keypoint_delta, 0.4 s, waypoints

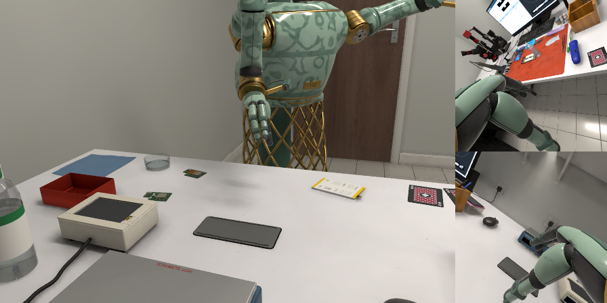R 67 216 685, 17 87 -47, -24 -43 -87, 80, tips 13 -7 104, 18 86 105, 3 86 105. L 613 92 889, 0 100 0, -40 0 92, 81, tips 13 10 103, 18 -89 104, 3 -89 105. Camera 350, -2 33 94, 100 5 0

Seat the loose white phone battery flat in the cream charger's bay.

R605535479505498566449553562t500500500i500500500m500500500 L500500501501500500501500500
